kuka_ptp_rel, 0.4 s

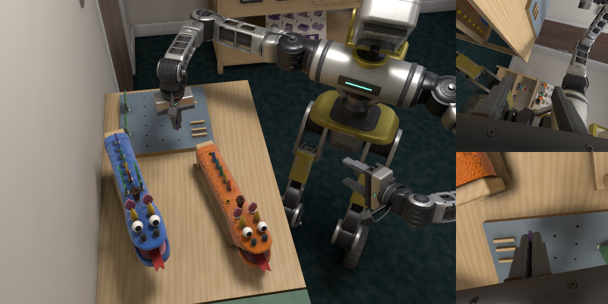R joints 83 93 -74 108 -87 98 -29, 333 -468 145, 0 0 -100, 69 -73 0, 3. L joints 68 53 -71 109 147 -68 13, 329 57 202, -44 -84 -31, -15 -27 95, 56. Torso joints 356. Base. Camera 1109 84 1107, -59 -28 -76, -44 90 1

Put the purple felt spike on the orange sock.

R: PTP_REL {A1 9.77, A2 -11.22, A3 -6.27, A4 6.06, A5 2.12, A6 2.87, A7 14.02}
R: GRIP(0.0)
L: PTP_REL {A1 0.09, A2 0.06, A3 -0.66, A4 -0.07, A5 0.09, A6 0.23, A7 -0.58}
SET_torso({t1 2.9})
